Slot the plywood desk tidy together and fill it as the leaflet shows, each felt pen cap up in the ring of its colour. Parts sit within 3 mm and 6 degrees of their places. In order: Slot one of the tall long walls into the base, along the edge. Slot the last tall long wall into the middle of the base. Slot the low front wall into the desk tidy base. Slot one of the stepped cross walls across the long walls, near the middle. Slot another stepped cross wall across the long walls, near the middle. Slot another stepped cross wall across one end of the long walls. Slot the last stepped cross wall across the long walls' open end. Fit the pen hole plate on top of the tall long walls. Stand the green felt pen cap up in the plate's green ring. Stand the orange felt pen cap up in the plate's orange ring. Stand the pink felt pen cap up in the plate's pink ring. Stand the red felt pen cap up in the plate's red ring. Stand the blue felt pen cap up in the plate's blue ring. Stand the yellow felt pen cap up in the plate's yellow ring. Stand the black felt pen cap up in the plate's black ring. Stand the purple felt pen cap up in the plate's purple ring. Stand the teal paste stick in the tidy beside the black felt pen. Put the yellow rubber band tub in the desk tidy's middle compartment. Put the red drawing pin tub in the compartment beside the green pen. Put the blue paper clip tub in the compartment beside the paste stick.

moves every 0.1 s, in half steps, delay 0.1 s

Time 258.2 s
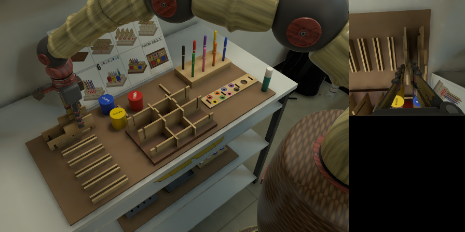C547 R419688416501600500439501579006e501562383

hold
hold
hold
hold
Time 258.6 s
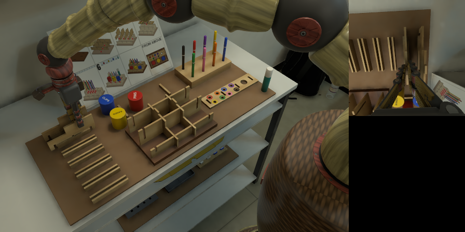C547 R419688416501600499439501579005e501562383

hold
hold
R503480500
R504462501
R507434501502496501500
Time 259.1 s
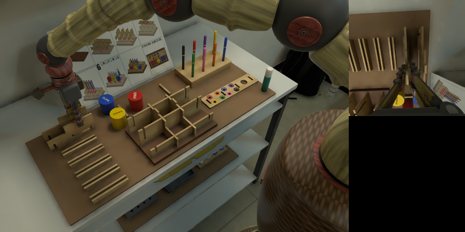C547 R419686416500600500439501579005e502561383

R516418500500490500500
R531422500502474501500
R551442498503456503500
R562454497503446503500
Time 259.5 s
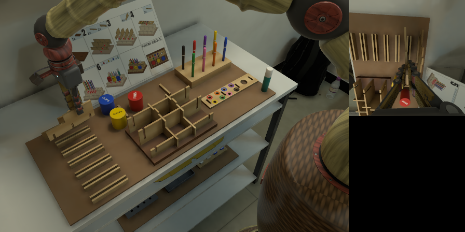C547 R423672416499600501428498569005e506548381

R565454499503442503500
R567462497502440504500
R568468496502440504500
R568474496500442503500
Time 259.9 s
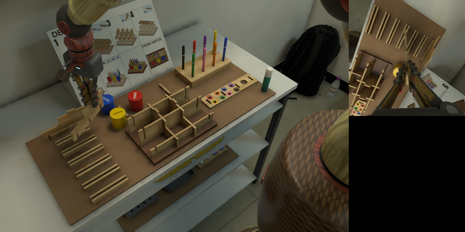C547 R437664415494600502406494532005e517532380

R567478498500442503500
R568480496499440504500
R568480496499440504500
R568480496498440506500
